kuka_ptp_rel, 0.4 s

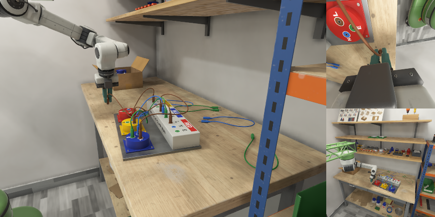R joints -48 70 107 113 -62 -97 13, 663 -29 93, -4 24 -97, -99 -13 0, 11. Torso joints 602. Base. Camera 647 -1038 387, 26 91 -33, 96 -27 -1

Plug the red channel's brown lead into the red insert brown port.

PTP_REL {A1 -7.38, A2 -7.96, A3 -6.86, A4 3.97, A5 1.93, A6 4.90, A7 -18.28}
GRIP(0.0)
